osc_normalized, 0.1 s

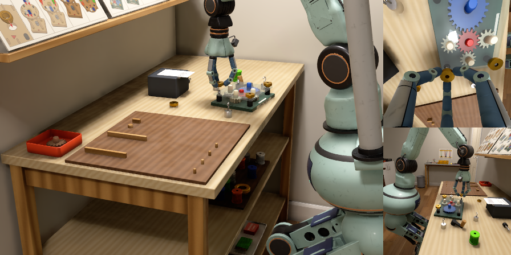R 370 -200 81, -1 0 -100, -66 75 0, 25, tips 0 -20 146, 18 10 146, -18 10 147. Base. Camera -100 1387 554, 32 -88 -36, -94 -33 -1

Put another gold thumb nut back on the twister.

[0.002, -0.003, -0.031, 0.000, 0.000, 0.000, 0.87, 0.000, 0.000, 0.000, 0.000, 0.000, 0.000, 0.000, 0.000, 0.000, 0.000, 0.000, 0.000]
